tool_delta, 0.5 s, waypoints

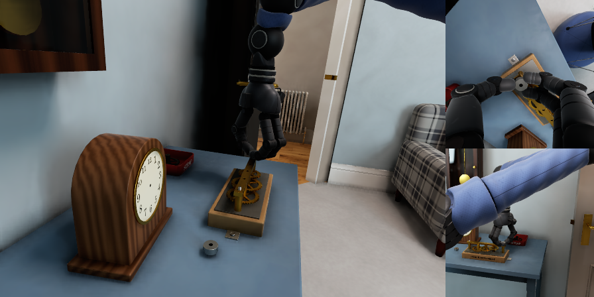R 90 218 615, 0 100 0, 59 0 -81, 11, tips 0 -18 158, 15 15 159, -15 15 160. Base. Camera 299, 2 32 95, 100 -7 0

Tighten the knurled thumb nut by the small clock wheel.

R502502500500500610489t500505498i500497499m500497498 B500500500
